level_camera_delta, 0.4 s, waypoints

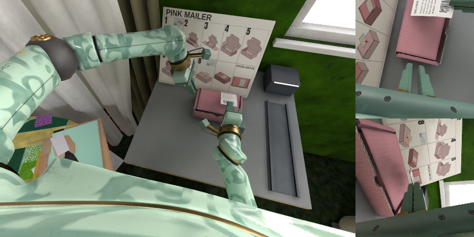R 189 469 321, 24 24 94, 3 -97 24, 0. L 58 470 402, 37 93 -5, -23 4 -97, 12. Base. Camera 1376, 0 87 50, 100 0 0

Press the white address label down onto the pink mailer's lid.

R493502502500500500499 L500500500 B500500500
